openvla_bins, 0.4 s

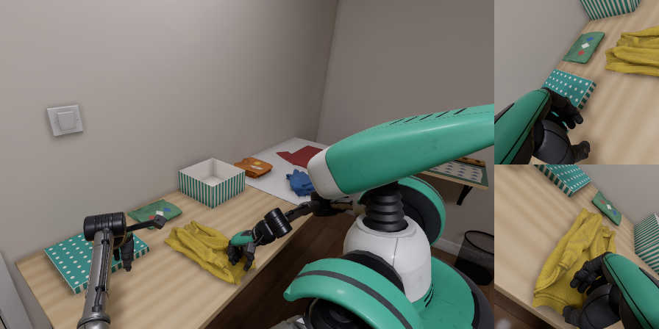R -21 309 817, -5 91 41, -82 -27 51, 27, tips 15 26 124, 21 68 125, 4 68 125, -12 69 122, -28 70 109. L -315 255 696, -5 91 42, 37 41 -84, 26, tips 15 -26 124, 21 -67 125, 4 -68 125, -13 -67 122, -28 -70 109. Base. Camera 648, 5 -91 -41

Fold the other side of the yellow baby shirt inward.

125 137 132 129 131 129 75 128 128 128 128 128 128 128 128 128 128 128 128 128 128 128 128 128 128 128 128 128 70 128 128 128 128 128 128 128 128 128 128 128 128 128 128 128 128 128 128
